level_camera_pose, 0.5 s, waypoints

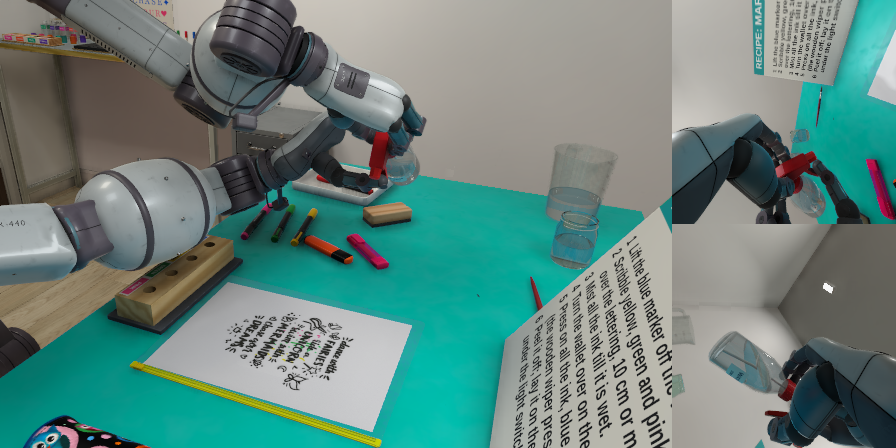R 86 247 782, 89 6 -46, 29 -83 47, 64, tips 21 17 153, 34 101 154, 9 103 154. L 78 212 756, 30 60 74, -93 0 38, 16, tips 21 -40 153, 34 -76 154, 9 -76 154. Base. Camera 450, 2 43 90, 100 -4 0
R522562446589506454529417547064t500500500i500500500m500500500 L519553439530560574407500538016t500500500i500500500m500500500 B500500500

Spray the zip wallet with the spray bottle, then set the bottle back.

R522562445589506454529417547058t500504500i500495500m500495500 L519553439531559575407500538000t502467487i497516494m498517491
